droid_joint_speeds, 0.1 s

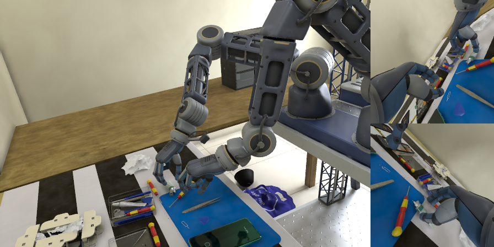R joints -123 -73 -115 117 -136 35 91, 729 -146 710, 8 18 -98, 99 6 9, 30, tips 13 18 105, 20 61 105, 5 61 105, -8 34 55. L joints -12 40 -4 126 -21 -44 10, 712 -1 763, 30 -15 -94, -86 38 -34, 24, tips 13 -21 105, 20 -57 105, 5 -57 105, -8 -34 56. Torso joints 410. Camera 916 556 1225, -31 -85 -42, -91 39 -11

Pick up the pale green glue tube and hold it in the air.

[0.01, -0.18, 0.02, -0.24, 0.59, -0.20, -0.61, 0.63, 0.000, 0.000, 0.000, 0.000, 0.000, 0.000, 0.000, 0.000, 0.000, 0.000, 0.000, 0.000, 0.00, -0.01, 0.00, 0.00, 0.00, 0.01, 0.00, 0.70, 0.000, 0.000, 0.000, 0.000, 0.000, 0.000, 0.000, 0.000, 0.000, 0.000, 0.000, 0.000, -0.004]
